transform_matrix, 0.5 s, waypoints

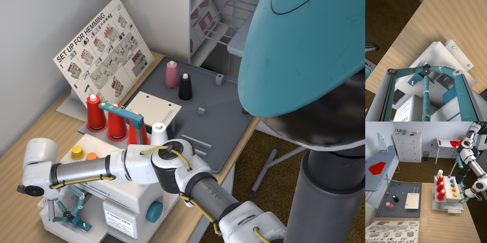R 694 -359 883, -1 -11 -99, 22 -97 11, 21, tips 0 -16 200, 14 10 200, -14 9 200. Base. Camera -52 288 2243, 34 -60 -72, -87 -49 0
matrix: 0.975 0.222 -0.007 0.694 0.220 -0.969 -0.111 -0.359 -0.032 0.107 -0.994 0.883; gripper: 0.021; thumb: 0.000 -0.016 0.200; index: 0.014 0.010 0.200; middle: -0.014 0.009 0.200
base: 0.000 0.000 0.000

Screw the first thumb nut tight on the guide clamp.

matrix: 0.651 -0.759 -0.003 0.693 -0.755 -0.647 -0.110 -0.359 0.082 0.074 -0.994 0.883; gripper: 0.000; thumb: 0.000 -0.003 0.195; index: -0.003 -0.001 0.193; middle: 0.001 -0.001 0.193
